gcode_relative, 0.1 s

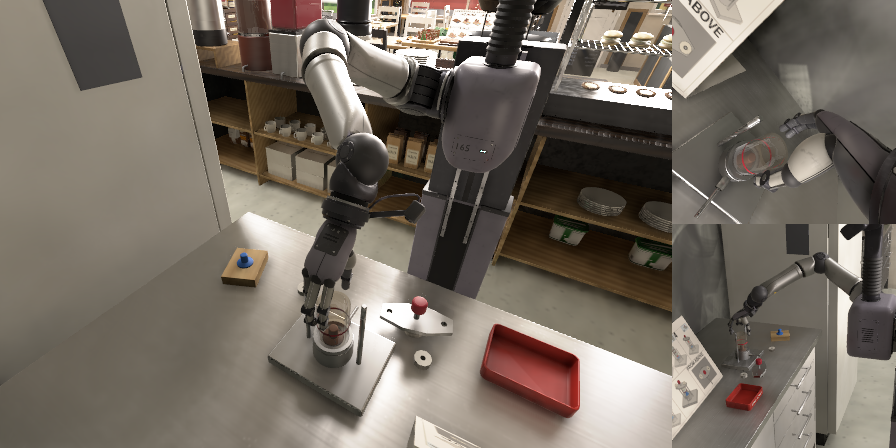R 609 -85 139, -1 0 -100, 100 -1 -1, 65, tips 12 0 104, 20 77 105, 5 78 105, -8 34 55. Base. Camera 888 68 510, -71 -38 -59, -48 87 2

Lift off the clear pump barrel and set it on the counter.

G91 G1 X0.2 Y0.4 Z-1.8 A0.0 B0.0 C0.0 S64.7
